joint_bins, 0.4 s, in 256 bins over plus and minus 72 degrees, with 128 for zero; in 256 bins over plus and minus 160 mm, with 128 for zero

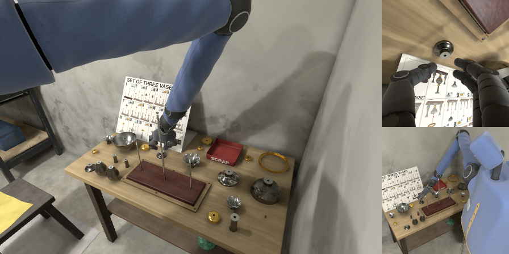R joints 31 99 -89 107 0 -13 31, 456 -797 787, 52 -10 -85, 49 85 20, 38, tips 0 -31 176, 15 29 178, -15 29 178. Torso joints 807. Base. Camera -375 -378 1493, 67 -50 -54, -61 -79 -2

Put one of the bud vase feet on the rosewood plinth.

126 124 126 125 132 127 127 64 128 128 128 128 128 128 128 128 128 128 128 128 128
